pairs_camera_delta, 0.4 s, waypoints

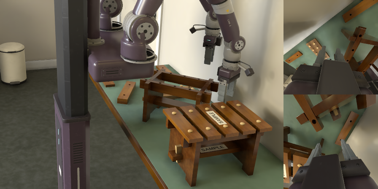R 338 5 1583, -6 90 42, 62 -30 72, 66. L 305 -156 1798, -5 90 42, -40 37 -84, 34. Base. Camera 842, 5 -91 -42

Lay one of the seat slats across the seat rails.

R: position x=+54 y=+94 z=+98 rotation rx=-1.5 ry=+26.9 rz=+12.0 | L: position x=+0 y=+0 z=+0 rotation rx=+0.0 ry=+0.0 rz=+0.1
